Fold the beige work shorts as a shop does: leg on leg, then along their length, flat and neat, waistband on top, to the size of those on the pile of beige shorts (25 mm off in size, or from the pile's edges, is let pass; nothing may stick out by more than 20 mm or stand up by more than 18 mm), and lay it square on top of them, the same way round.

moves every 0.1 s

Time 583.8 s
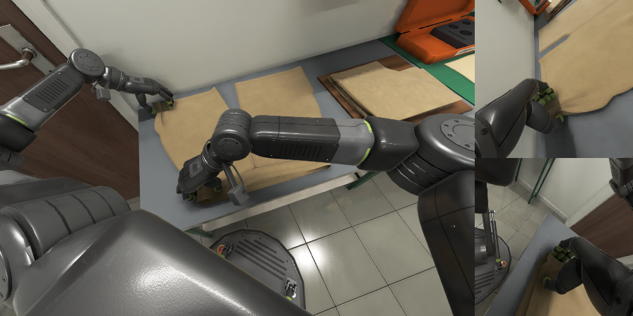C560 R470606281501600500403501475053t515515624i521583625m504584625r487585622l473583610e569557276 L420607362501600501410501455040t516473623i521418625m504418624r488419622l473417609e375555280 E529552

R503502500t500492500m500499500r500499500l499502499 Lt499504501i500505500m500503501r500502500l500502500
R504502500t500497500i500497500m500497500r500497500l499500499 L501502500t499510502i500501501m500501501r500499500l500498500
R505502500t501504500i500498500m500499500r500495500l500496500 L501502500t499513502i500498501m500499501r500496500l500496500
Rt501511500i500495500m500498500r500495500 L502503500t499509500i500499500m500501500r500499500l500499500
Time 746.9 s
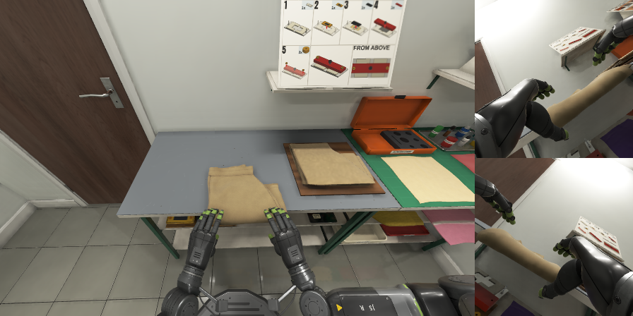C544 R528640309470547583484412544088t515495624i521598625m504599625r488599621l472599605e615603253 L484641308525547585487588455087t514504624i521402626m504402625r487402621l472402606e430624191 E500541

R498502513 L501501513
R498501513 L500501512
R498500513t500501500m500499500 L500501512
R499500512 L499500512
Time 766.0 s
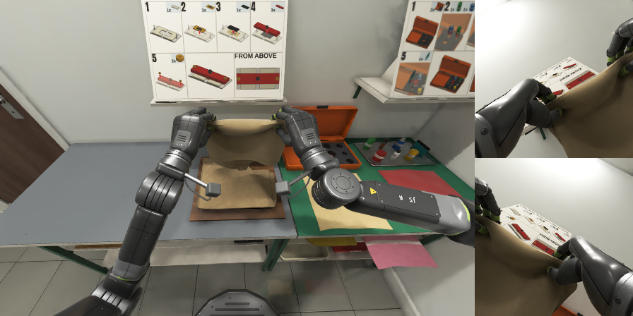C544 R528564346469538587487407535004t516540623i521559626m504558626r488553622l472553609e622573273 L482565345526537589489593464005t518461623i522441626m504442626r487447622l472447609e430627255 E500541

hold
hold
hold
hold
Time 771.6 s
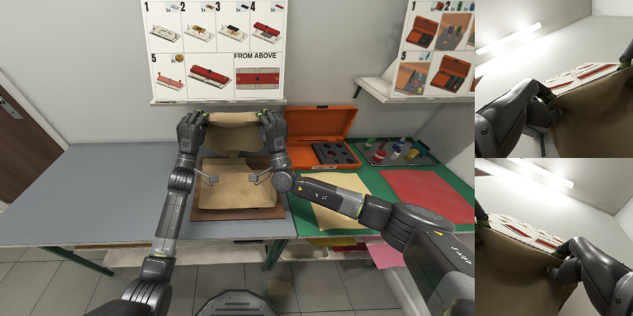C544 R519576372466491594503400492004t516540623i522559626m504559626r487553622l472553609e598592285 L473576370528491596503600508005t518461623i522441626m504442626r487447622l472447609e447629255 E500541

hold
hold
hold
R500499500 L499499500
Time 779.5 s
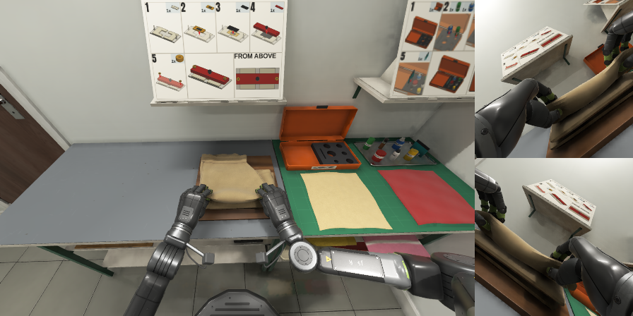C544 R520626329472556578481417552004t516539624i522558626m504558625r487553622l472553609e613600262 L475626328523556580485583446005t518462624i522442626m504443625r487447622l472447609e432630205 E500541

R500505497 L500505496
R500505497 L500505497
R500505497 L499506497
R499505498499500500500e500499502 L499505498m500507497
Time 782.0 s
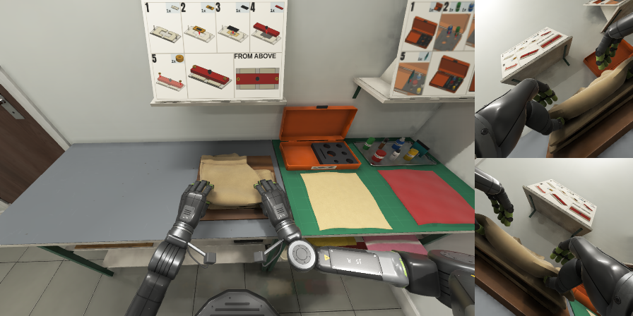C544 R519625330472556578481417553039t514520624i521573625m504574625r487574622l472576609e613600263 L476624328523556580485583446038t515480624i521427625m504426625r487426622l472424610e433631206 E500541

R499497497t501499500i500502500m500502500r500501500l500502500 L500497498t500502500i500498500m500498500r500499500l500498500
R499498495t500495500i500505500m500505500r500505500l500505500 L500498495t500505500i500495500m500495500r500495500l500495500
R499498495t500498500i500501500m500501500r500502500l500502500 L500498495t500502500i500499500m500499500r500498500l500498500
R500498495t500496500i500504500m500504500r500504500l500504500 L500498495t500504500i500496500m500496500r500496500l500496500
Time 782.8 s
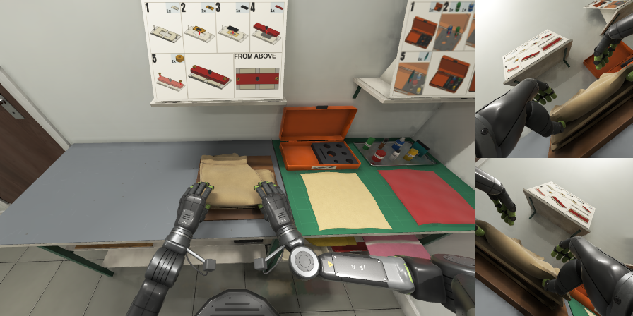C544 R519624325472556578481417553053t515513625i521581625m504581625r487581622l472584610e613601261 L476623324523556580485583446053t515487625i521419626m504419625r487419622l472416610e433630202 E500541

R499499493i500502500m500502500l501502500 L500499493t500502500i500498500m500498500r500498500l501498500
R500499493m500502500 L500499492m500498500r500498500
R500498493t500498500i500502500m500502500r500502500l500501500 L500499492t500502500i500498500m500498500r500498500
R500498492r500501500 L500499492
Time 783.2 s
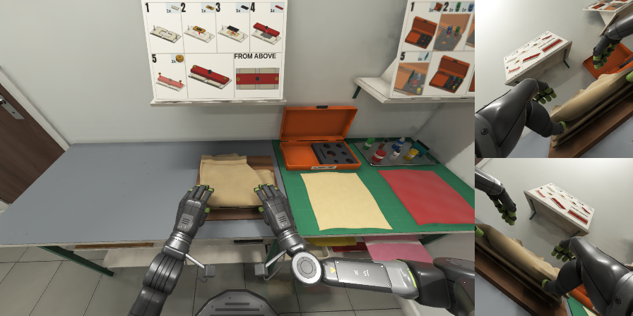C544 R519623322472556578481417553057t515511625i521583625m504583625r487584622l473586610e614601260 L477623320523556580484583446057t515489625i521417626m504417625r487416622l473414610e434628198 E500541

R500498491r500501500l500501500 L500499492r500499500l500499500
R499499491m500501500e502499499 L500498492m500499500r500499500
R499499491i500501500r500501500 L500499491t500501500i500499500
R499498492 L500499491
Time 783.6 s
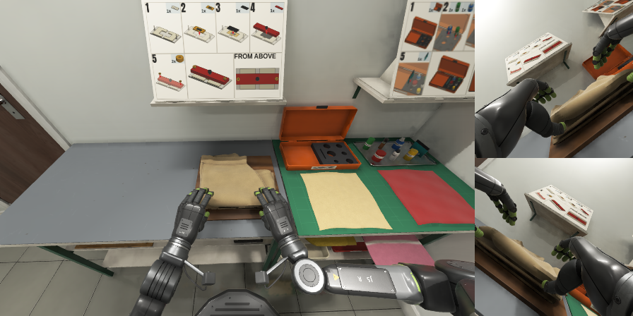C544 R519623318472556578481417553059t515510625i521584625m504584625r487584622l473587610e614601259 L477622316523556580484583446059t515490625i521416626m504416625r487416622l473413610e434627194 E500541

R500499491 L500499491
hold
hold
L499500501
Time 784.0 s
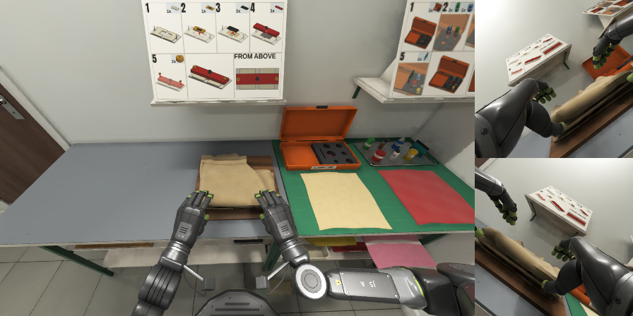C544 R519623316472556578481417553059t515510625i521584625m504584625r487585622l473587610e615601258 L477622315523556580485583446060t515490625i521416626m504416625r487415622l473413610e434626192 E500541

hold
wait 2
Lt501500500
Lt516493501i501490499m500495501r500499500
Lt543470493i502469493m500482502r500489500l499497499
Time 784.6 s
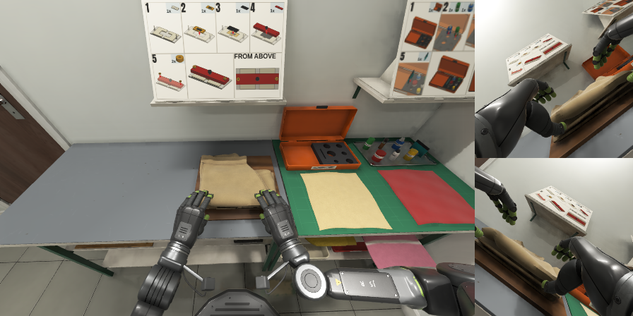C544 R519623316472556578481417553059t515510625i521584625m504584625r487585622l473587610e615601258 L477622314523556580485583446060t518489625i521414625m504415625r487415622l473413610e434626192 E500541

Lt554446477i504456484m500456495r498468496l495487495
Lt537430460i504458478m501441479r496451484l491477488
Lt501432454i503476483m501454477r496458481l490472482
Lt483455469i502488490r497473481l492477481
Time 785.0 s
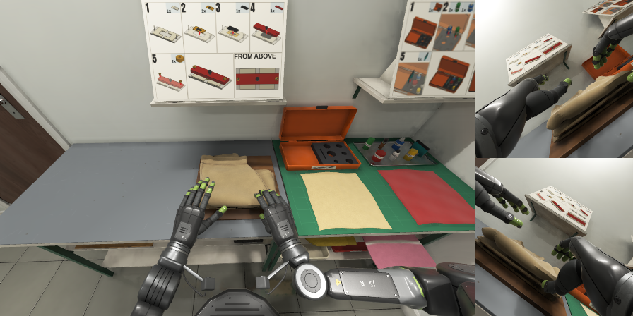C544 R519623316472556578481417553059t515510625i521584625m504584625r487585622l473587610e615601258 L477622314523556580485583446043t574418588i526365605m504355610r484368609l464391599e434626192 E500541

Lt483479485i501492492m500492492r499488488
Lt492494497
Rt501500500 Lt497498500m500498498
Rt516507501i500510499m500505501r500501500 Ll500499499
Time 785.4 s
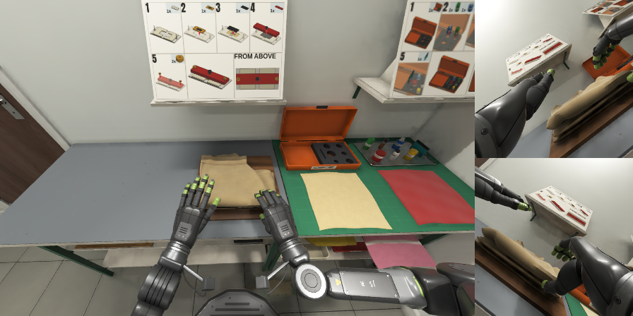C544 R519623316472556578481417553059t515510625i521584625m504584625r487585622l473587610e615601258 L477622314523556580485583446029t557396574i527357597m504347602r483356597l460378586e434626192 E500541

Rt543530493i502523496m500518502r500511500l499503499 Lt499500502
Rt554554477i504544484m500544495r498531496l496510496 Lt501501500
Rt537570460i505544478m501559479r496549484l491525487
Rt500568455i503530481m501542481r496542481l489531479 Lt500500499
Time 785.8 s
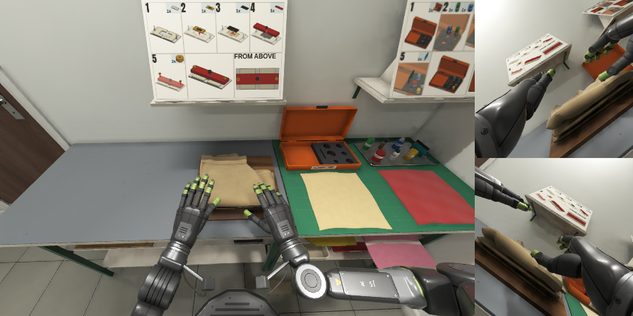C544 R519623316472556578481417553053t573559605i525627612m504628621r485616618l468598605e615601258 L477622314523556580485583446031t558397574i527357597m504347602r483356597l460377585e434626192 E500541

Rt485543470i502513489r498522486 Lt498499500
Ri501505494m500509491r499510491
Rt491506497i501505494r499507493l499504495 Lt498499500
Lt501500500
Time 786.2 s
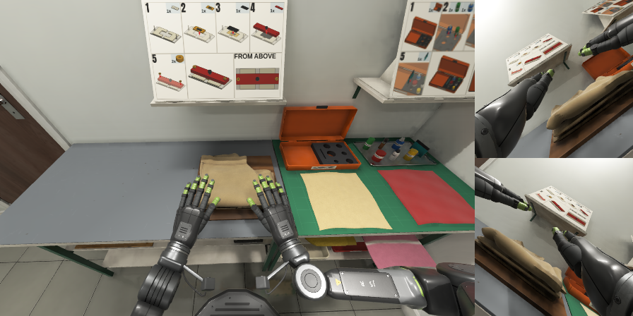C544 R519623316472556578481417553029t558602575i527641599m504651604r483642601l461621587e615601258 L477622314523556580485583446029t556396574i527357597m504347602r483356597l460377585e434626192 E500541

R498500502499500499500m500502498 L500501502498500500500t500499500
R497500503497500499500 L500501503497500501500
R497500504495500498500 L500502504495500501500t501500500e490503510
R497501505494500498500 L500503505494500502500t498499500e488503512
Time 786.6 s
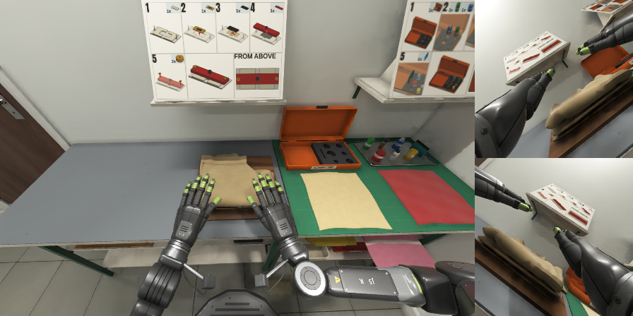C544 R519623317473559576480419556030t556604574i527643597m504654602r482645598l460622586e614601259 L477622315522559577484580443030t558397574i527357597m504347602r483356597l460377585e433626193 E500541

R496503505493500498500 L501503506494500502500t499500500e490504513
R496504505493500498500 L501503506493501502500t499500500e493504514
R496505506493500497500 L501505507492501502500t499500500e493504515
R496505507492500497500 L501506507492500502500e493504516
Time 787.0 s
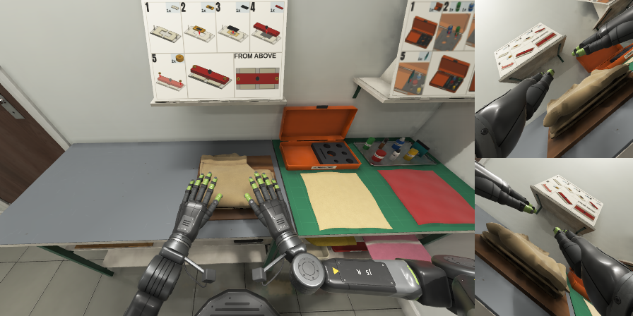C544 R517625318475567570477426563030t556604574i527643597m504654602r482645598l460622586e613600261 L477624317521567571481574436030t556396574i527357597m504347602r483356597l460377585e429628199 E500541

R496506507492500497500 L501507507492500502500e494504516
R496507507492500497500 L500508507492500502500e494504516
R496508506492500497500 L500509506491500502500t501500500
R496509506491500497500 L501510506491500503500
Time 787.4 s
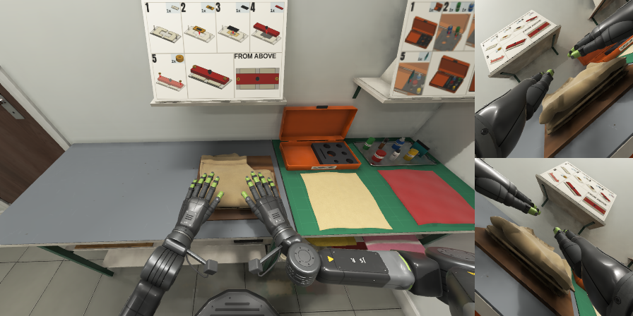C544 R516628320478575562474434571030t556604574i527643597m504654602r482645598l460622586e612600265 L478628319519575563479566428029t555396574i527357597m504347602r483356597l460377585e427629205 E500541

R496509507491500497500 L501510507491500503500
R496509507491500497500 L501510507492500503500
R496510507492500497500 L500511508492500502500
R496512507492500497500 L500512507492500502500
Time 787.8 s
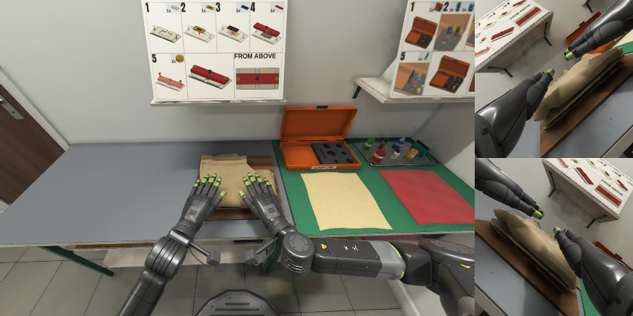C544 R515633322481583552472444578030t556604574i527643597m504654602r482645598l460622586e609599268 L478633321516583554477556420029t556396574i527357597m504347602r483356597l460377585e427631212 E500541

R497513507493500497500 L499512506492500502500
R497513505493500498500 L499513504493500502500
R498514502e497499505 L499515503495500501500
R499515501498500499500e498501502 L500516501
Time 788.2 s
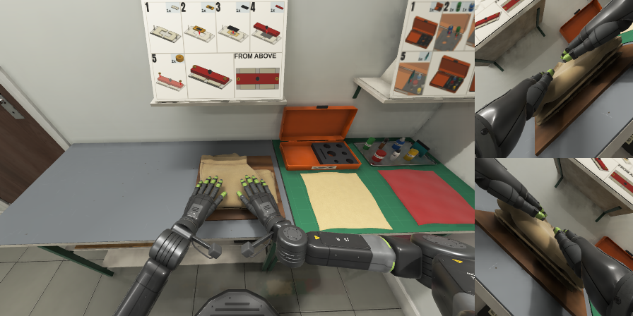C544 R514638324484588545470452583030t556604574i527643597m504654602r482645598l460622586e607599271 L478639323514588546476548416029t556396574i527357597m504347602r483356597l460377585e426631216 E500541

R500515500 L500515500
R500514499 L500513500
L500508500
R500503500 L500503500
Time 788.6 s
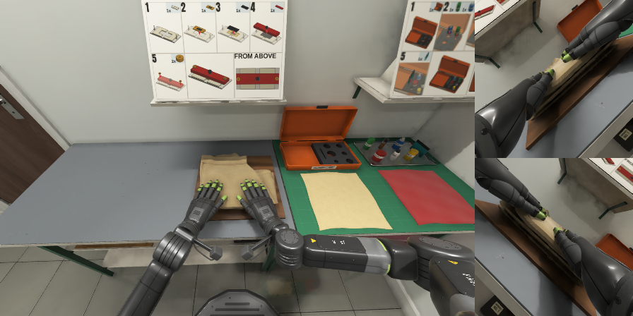C544 R514644324484588545470453583030t556604574i527643597m504654602r482645598l460622586e607601270 L478644323514588545476547415029t556396574i527357597m504347602r483356597l460377585e427631215 E500541

Lt499500500
hold
Lt500500501
R499501500 L500501501
R499503500 L500504501
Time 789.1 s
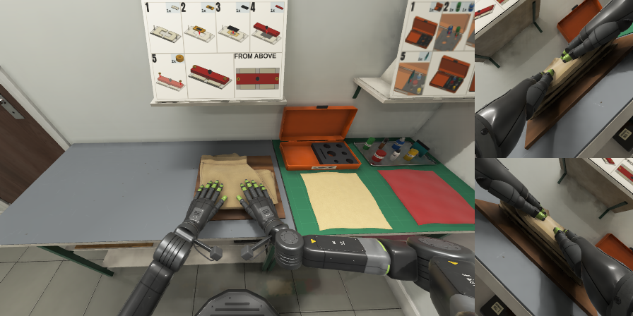C544 R514644324484588545470453583030t556604574i527643597m504654602r482645598l460622586e606601270 L478644323514588545476547415029t556396574i527357597m504347602r483356597l460377585e427631215 E500541

R500504501 L500506500
R500503501 L499508500
R500503500 L499508500
R500503500 L499507500
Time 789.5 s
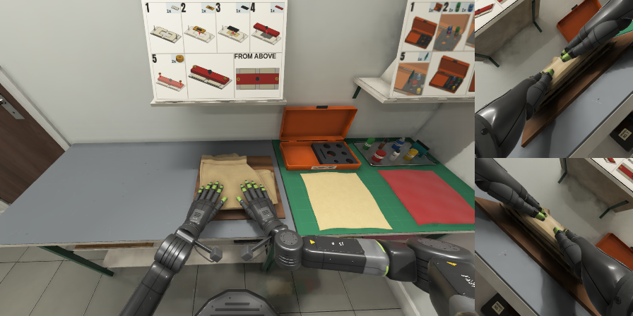C544 R514645324484588545470453583030t556604574i527643597m504654602r482645598l460622585e606602270 L478646323514588546476548416029t555395573i527356597m504347602r483355597l460377585e427631214 E500541

R500504501 L499507500499500501500
R500504501 L499507501t500501502
R500504501t499500501 L499507501r499500501
R500504501 L499507501t500502503
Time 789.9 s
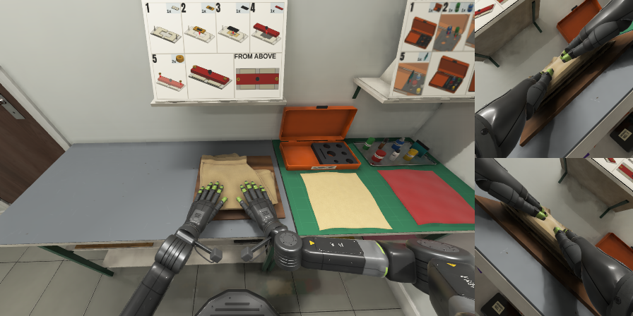C544 R514646324484588545470452583029t556604574i527644596m504654602r482645598l460623585e606602270 L478647323515587547476549416029t555395573i527356596m504346602r482354597l460377585e427631214 E500541

R500504501 L499508501t501502504i500501501
R500505501 L499508501t500503504
Ri499499501 L499509501i500502501
R501505502 Lt498502504
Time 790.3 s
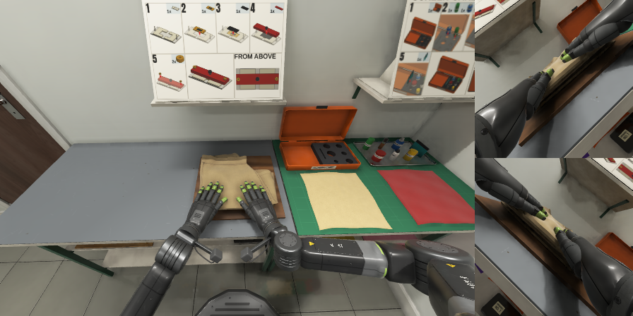C544 R513647324484588545470452582029t555605573i527644596m504654601r482645597l460623585e606603270 L478647323515587547476550417029t556395573i527356596m504346602r482354597l460377585e427631214 E500541

R501505502t500499502 Lt499502505
Lt500503505r500501502
Ri500499502 Lt499503505i500501502m500501501
Rm500499501r501499500 Lt500503505
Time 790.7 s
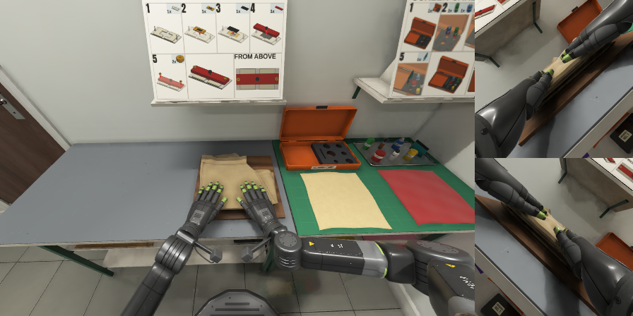C544 R514647325483587546470451582029t556605573i527644596m504654601r482645597l460623585e606603270 L478647324515587547476550417029t555396573i527356596m504346602r482355597l460377585e427631214 E500541

Rt500498503l499500500 Lr500501501
Lt500503505r500501500
Rr500499501
Lt500504505r500502501
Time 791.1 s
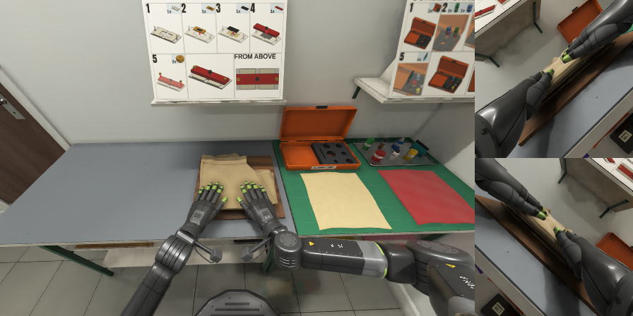C544 R513647325483587546470451582029t556604574i527644597m504653602r483645597l460623585e606603270 L478647324516587547476550417029t555396574i527357597m504347602r482355597l460377585e427631214 E500541

hold
R501503501i499499501l500500501 L498507500r501501502
R501499501498500499500 L498503500496500503500
R501494501l501499501 L498499501496500504500t499503505i500501502
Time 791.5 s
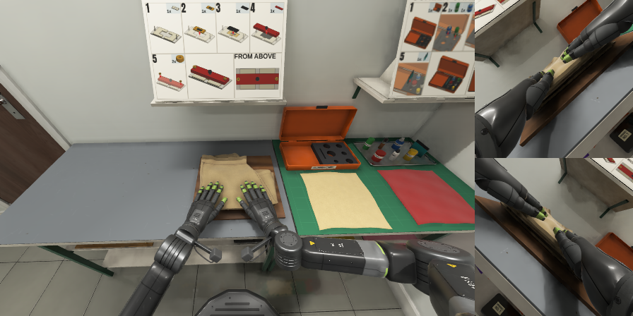C544 R514646324483588545470452582030t556603575i526644597m504653602r483644597l460623585e606602269 L478646323515587546476549416030t556397575i527357597m504347602r483355598l460377585e426631214 E500541

R501490502498500498500i500498501r500500501 L498494501496499504500t499502505r500501501
R501486502498500499500i500499500 L498490501t498501504
R501484502t499500501i500500499 L498487502497499503500t499501503i500500499r500500499
R502484503499501500500t500501499i500502499l500501499 L498486503t499500501i500498497r500499499
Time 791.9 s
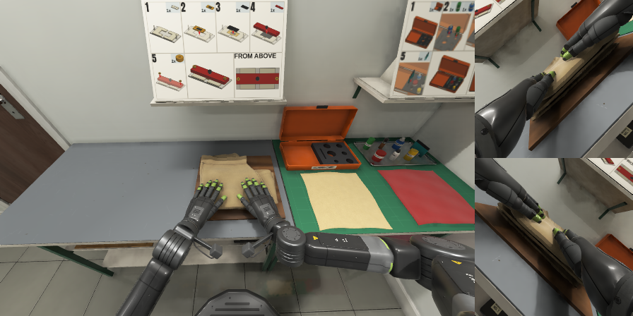C544 R514641324484589543470454583030t556603576i526642597m504653602r483645598l460622586e607600270 L477642323511589543475545414031t555399579i527358598m504347602r483356598l460377585e427631216 E500541

R504485504t500501498 L498485503499499501500t499499499i500498498
R506486504t500501498r500500499 L497486504t500498497i500500499
R507488504500501500500i500500499e506490504 L497487505500499500500t500498496i500501501
R506491504i501501498e504492503 L497490504
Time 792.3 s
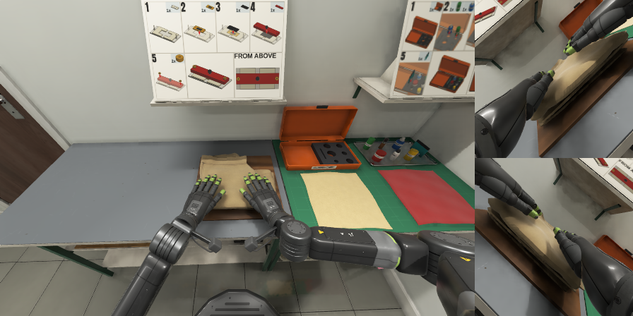C544 R517636326485589543471454584029t556604574i526643598m504653602r483644597l460623585e609597271 L476637324510590543476544414030t555397576i527357597m504347602r483355598l460377585e427632220 E500541

R503495502
Ri500501498
hold
hold
R501500506 L499499509500499500500
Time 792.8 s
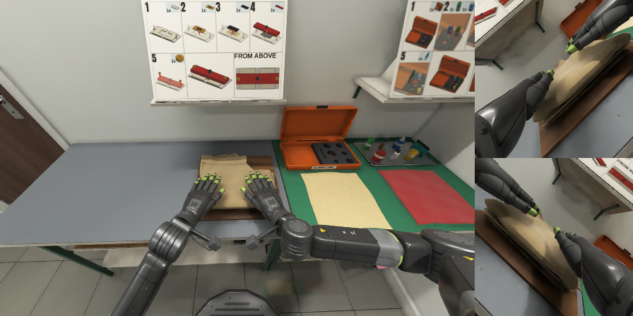C544 R517635326485589543471454584028t556604574i526641600m504653602r483645597l460623585e610596272 L476636325510590543476544414029t555396575i527357597m504347602r483355598l460377585e427632221 E500541

R503500511 L498499518
R504500516500501500500 L498500526
R505500517 L498500528501499500500
R504499518500501500500 L498499530
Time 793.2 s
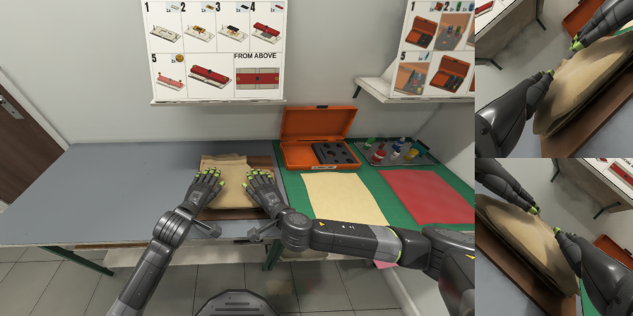C544 R519635331485589543472454584028t556604574i526641600m504653602r483645597l460623585e610595272 L475636333510590543477544413029t555396575i527357597m504347602r483355598l460377585e428632228 E500541

R505499519 L497499531501498499500
R505500518501501500500 L497499531
R506500518e499495505 L498500531
R505500517501501500500e499495506 L498500529501499500500e497495527
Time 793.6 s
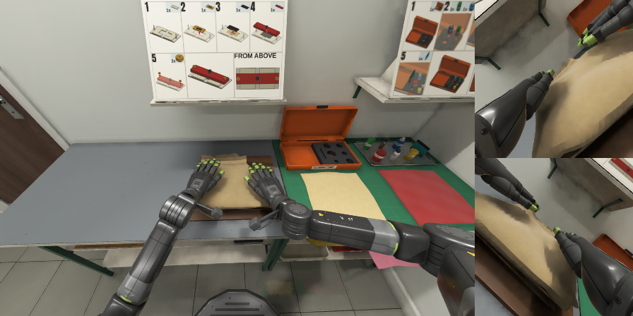C544 R521635339486589544473454584028t556604574i526641600m504653602r483645597l460623585e610593274 L474636346510589544479545413029t555396575i527357597m504347602r483355598l460377585e430632239 E500541

R505500516 L498499527501498500500e493493526
R504501514500501500500 L498499525501498499500e495493523
R503500512500502500500 L498499522501498499500
R502500510 L498500518
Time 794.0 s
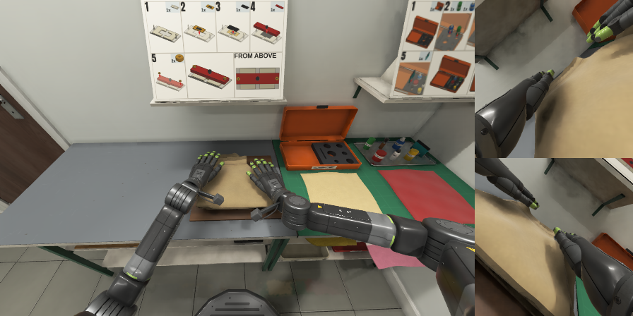C544 R523636345487589544474454585028t556604574i526641600m504653602r483645597l460623585e609592275 L474636356509589545481546413029t555396575i527357597m504347602r483355598l460377585e428629248 E500541

R502500507501501500500 L498499515501498500500
R501500505501501500500 L499500512
R500501502 L499500509501498499500
R500504501 L499500506e500498504
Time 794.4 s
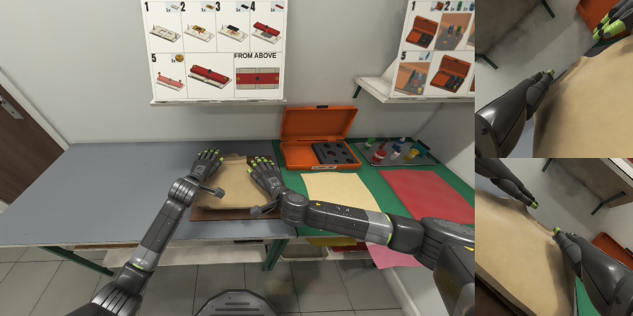C544 R523636347487588545475453585028t556604574i526641600m504653602r483645597l460623585e608592276 L473637362508588546483547413029t555396575i527357597m504347602r483355598l460377585e430628252 E500541

R500507500 L499500503e497498504
R500509499 L500505501500499500500e494498502
R499511498 L500510499e494499500
R500511499 L499513499
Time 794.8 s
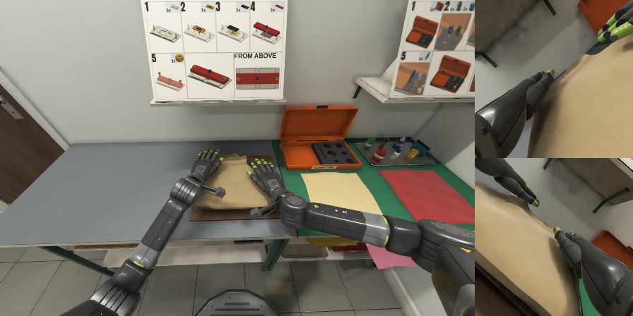C544 R523640347487588545475453585028t556604574i526641600m504653602r483645597l460623585e608594275 L473639363508588546485547413029t555396575i527357597m504347602r483355598l460377585e428628253 E500541

R500510499 L500514499
R500505499 L500509499
hold
hold
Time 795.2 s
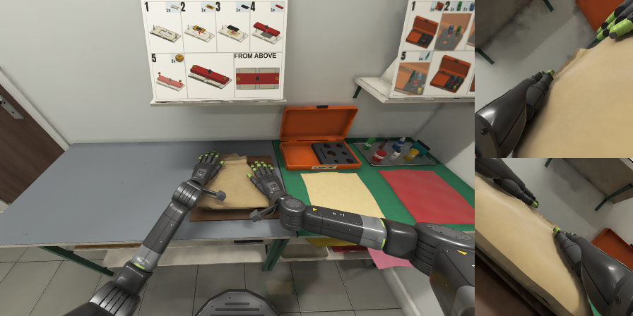C544 R523643347487588545475453585028t556604574i526641600m504653602r483645597l460623585e607595274 L473643363508588546485547413029t555396575i527357597m504347602r483355598l460377585e429628252 E500541

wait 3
L499498499
hold
L499499499
hold
hold
R500500499 L500501499
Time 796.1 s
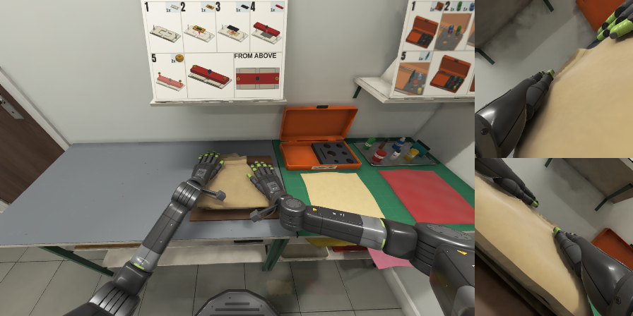C544 R523643347487588545475453585028t556604574i526641600m504653602r483645597l460623585e607595274 L473643363508588546485547413029t555396575i527357597m504347602r483355598l460377585e428628252 E500541

R500502499 L500503499
R500503499 L500505499
R499503499 L500506499
R499502499 L500507499
